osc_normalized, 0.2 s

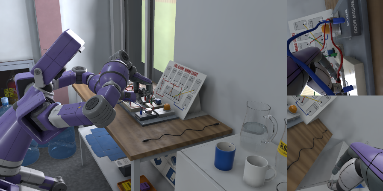R 518 -275 1067, 0 -26 -97, 100 0 0, 7, tips 15 32 124, 16 62 126, 6 44 75, -10 40 66. L 646 168 881, 40 76 -52, -88 47 0, 1, tips 15 -35 124, 17 -56 126, 6 -44 64, -10 -42 57. Base. Camera -12 -1344 1552, 41 84 -36, 90 -44 1

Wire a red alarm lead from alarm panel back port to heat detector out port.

[0.000, 0.000, 0.000, 0.000, 0.000, 0.000, 0.86, 0.000, 0.000, 0.000, 0.000, 0.000, 0.000, 0.000, 0.000, 0.000, 0.000, 0.000, 0.000, 0.006, -0.002, 0.121, -0.128, 0.063, -0.001, 1.00, 0.000, 0.000, 0.000, 0.000, 0.000, 0.000, 0.000, -0.007, -0.005, 0.000, 0.000, 0.000, 0.000, 0.000, 0.000]
